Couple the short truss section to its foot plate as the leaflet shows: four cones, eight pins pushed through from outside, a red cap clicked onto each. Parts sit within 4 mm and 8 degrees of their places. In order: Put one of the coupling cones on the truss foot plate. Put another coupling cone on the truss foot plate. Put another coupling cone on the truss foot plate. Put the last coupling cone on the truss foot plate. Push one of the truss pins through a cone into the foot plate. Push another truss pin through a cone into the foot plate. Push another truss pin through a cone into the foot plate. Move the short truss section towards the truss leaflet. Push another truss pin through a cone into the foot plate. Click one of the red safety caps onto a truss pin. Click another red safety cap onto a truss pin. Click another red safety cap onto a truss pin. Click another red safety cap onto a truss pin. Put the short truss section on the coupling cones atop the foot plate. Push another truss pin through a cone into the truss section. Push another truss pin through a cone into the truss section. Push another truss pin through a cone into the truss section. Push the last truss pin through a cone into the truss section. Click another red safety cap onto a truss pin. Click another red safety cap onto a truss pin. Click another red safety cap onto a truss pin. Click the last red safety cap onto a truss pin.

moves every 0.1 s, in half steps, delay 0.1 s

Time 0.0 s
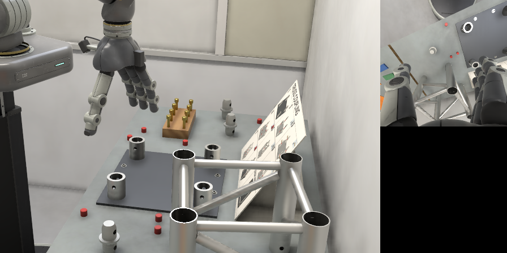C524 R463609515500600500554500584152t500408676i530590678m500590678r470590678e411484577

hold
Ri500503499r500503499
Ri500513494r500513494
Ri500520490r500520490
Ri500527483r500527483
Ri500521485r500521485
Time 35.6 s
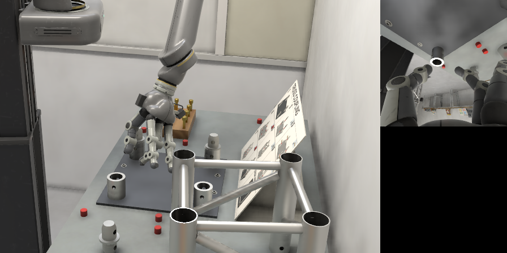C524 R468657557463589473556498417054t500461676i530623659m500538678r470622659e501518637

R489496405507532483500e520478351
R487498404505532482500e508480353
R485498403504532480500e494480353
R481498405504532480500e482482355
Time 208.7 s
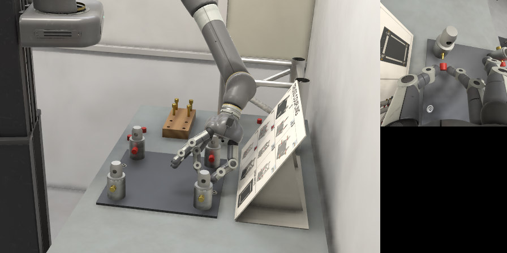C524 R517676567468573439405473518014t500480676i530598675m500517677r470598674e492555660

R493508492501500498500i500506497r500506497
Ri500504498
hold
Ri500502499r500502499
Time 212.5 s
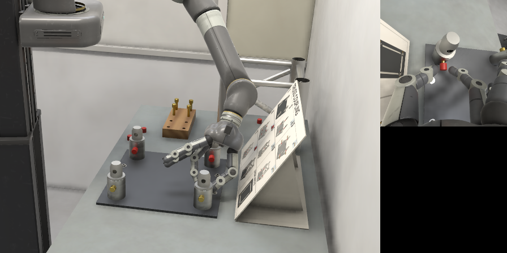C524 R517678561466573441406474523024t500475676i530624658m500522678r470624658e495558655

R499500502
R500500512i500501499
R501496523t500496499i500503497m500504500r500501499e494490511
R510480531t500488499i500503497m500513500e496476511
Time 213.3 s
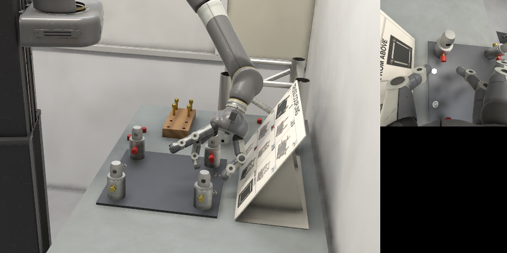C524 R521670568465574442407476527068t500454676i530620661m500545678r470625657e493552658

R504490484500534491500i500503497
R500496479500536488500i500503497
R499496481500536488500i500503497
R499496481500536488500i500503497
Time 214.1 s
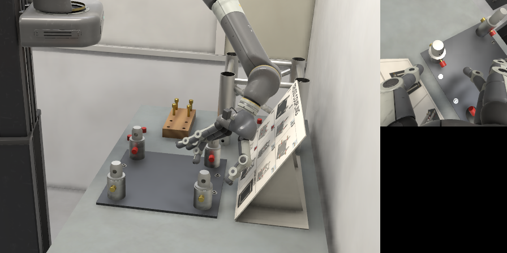C524 R521667561452581465430490571097t500439676i530616665m500559678r470625657e503547642

R499496481500536488500
R499496481501536489500
R497496480501536489500
R494496481500534488500
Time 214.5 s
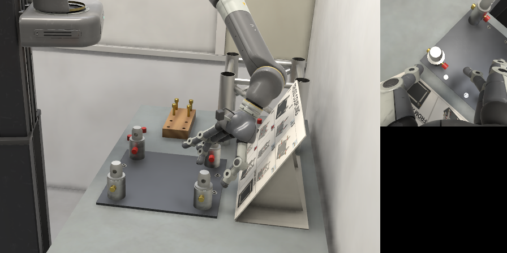C524 R521666557452585478452495587097t500439676i530616665m500559678r470625657e506544632

R496496482500534488500
R499496481502536488500
R497496480501536489500
R495496479500536488500
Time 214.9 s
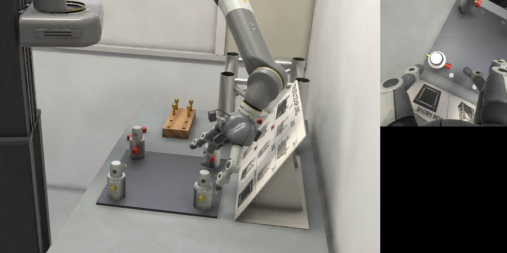C524 R520665554455589491477498597097t500439676i530616665m500559678r470625657e509540623

R496496482500534488500
R495498484500532488500
R495500484501530489500
R493508487502526492500
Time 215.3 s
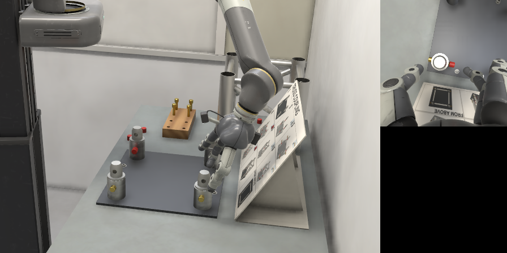C524 R520665550462593502503499600097t500439676i530616665m500559678r470625657e510537615

R490516492501518494500
R488526498499510497500
R488532500
R487536499
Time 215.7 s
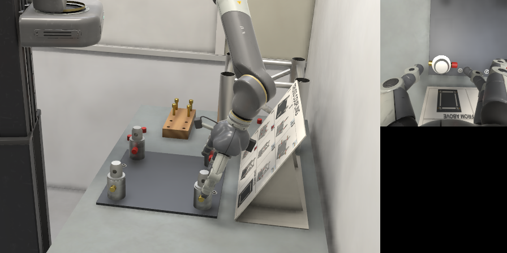C524 R517669549466594507515499599097t500439676i530616665m500559678r470625657e510537610

R488536500
R490530501
R492520502
R495510502
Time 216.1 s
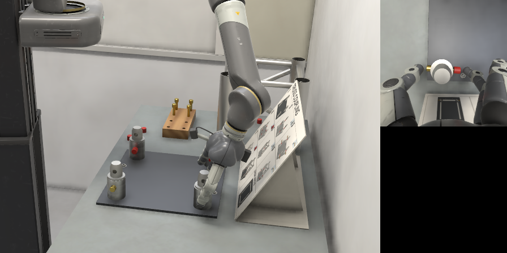C524 R515676549466594506515499599097t500439676i530616665m500559678r470625657e511542609

hold
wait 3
Rt500509500i500509492m500491500
Rt500502500m500496500
Rt500510500i500506495m500485500r500497503
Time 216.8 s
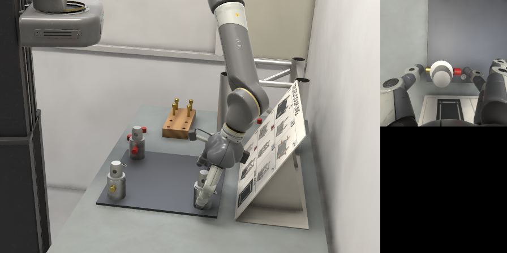C524 R515677549466594506515499599096t500439676i530616665m500559678r470625657e511543609

Rt500504500i500506495m500495500r500500501
Rt500508500m500495500
Rt500504500i500503497m500489499r500499501
Rt500513499i500497502m500474496r500494505
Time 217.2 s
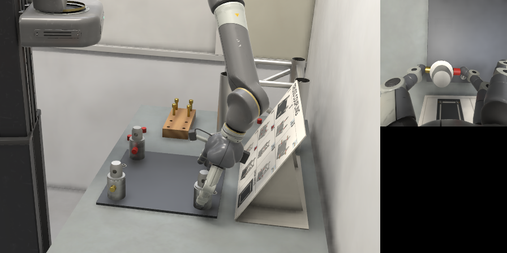C524 R515677549466594506515499599081t500446676i530623659m500550678r470624657e511543609

Rt500521497i500493506m500461491r500493506
Rt500522497i500492506m500465491r500492506
Rt500523497i500492506m500466492r500492506
Rt500520497i500492506m500470493r500492506
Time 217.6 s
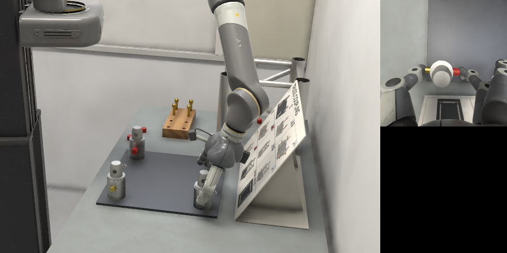C524 R515677549466594506515499599076t500446676i530618663m500546678r470618663e511543609

Rt500518498i500492505m500472494r500492505
Rt500517498i500492505m500474495r500492505
Rt500516498i500492505m500476495r500492505
Rt500515499i500492505m500476496r500492505
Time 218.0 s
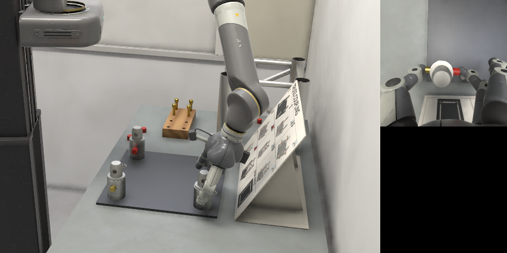C524 R515677549466594506515499599076t500447676i530608669m500546678r470608669e511543609

Rm500477496r500493504
Rt500515499i500497502r500496502
Ri500499500
Rr500498501
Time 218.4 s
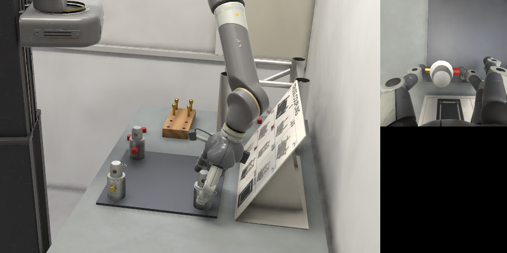C524 R515677549466594506515499599077t500446676i530599675m500546678r470599675e511543609

hold
Ri500498501
R499500502i500497501r500499500
Rt500508500i500499501m500488499
R499500502t500501500i500502499m500500501r500501500
Rt500499500i500502499m500501500
Rt500497500m500502500
Rt500496500m500503500
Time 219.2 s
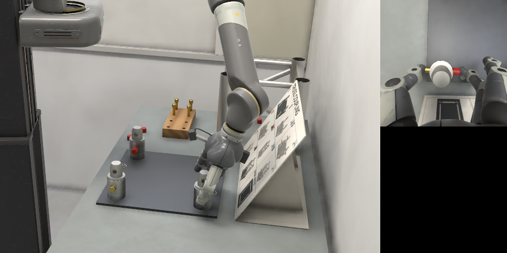C524 R515677549466594506515499599080t500445676i530599675m500548679r470598675e511543609

Rt500492500i500507496m500510500r500507496
Ri500516490r500513492
Rt500498500i500516490r500514491
Ri500516489r500513491
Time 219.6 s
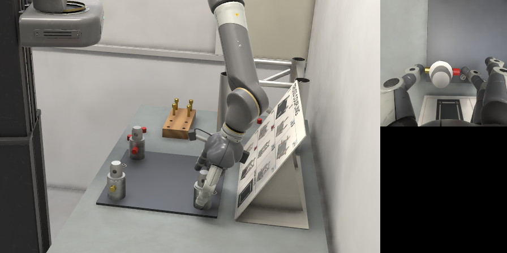C524 R515677549466594506515499599094t500439676i530606671m500556679r470604672e511543609

Ri500511491r500513490
Ri500507494r500511491
Rt500501500i500503497
Ri500503497r500504496
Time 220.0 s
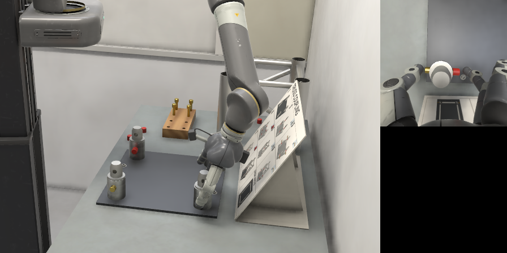C524 R515677549466594506515499599096t500439676i530620661m500558679r470620661e511543609

hold
hold
R503486499i500503497
R510470499i500506495r500501500
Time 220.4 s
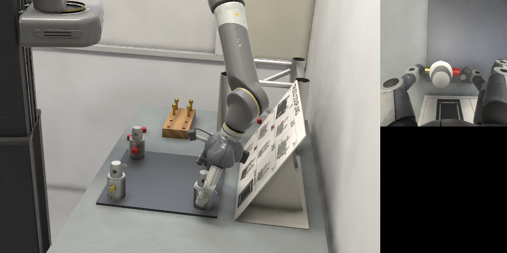C524 R515677549466594506515499599096t500439676i530618662m500558679r470624657e511543609

R518456496
R520450497501498498500i500505496
R517456502502492496500i500503497
R512470511504482497500
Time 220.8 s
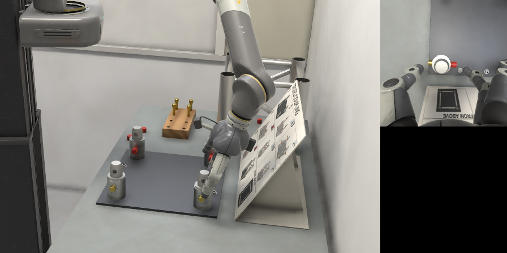C524 R518667549467594506513498599096t500439676i530623658m500558679r470625657e510536610

R506488522505472496500
R504500530504466493500
R502504533504466493500
R502504533504464493500
